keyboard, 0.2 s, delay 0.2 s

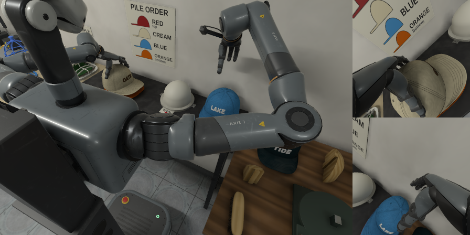R 196 371 693, 0 100 0, 41 0 91, 96, tips 17 -13 122, 29 106 124, 6 107 125, -18 107 121. L -329 548 914, 0 100 0, -60 0 -80, 96, tips 16 17 120, 31 -123 113, 6 -126 112, -19 -120 111. Base. Camera 656, 1 70 71, 100 -1 0

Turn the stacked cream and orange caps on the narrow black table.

L> a2 e8 thumb 3 -1 1
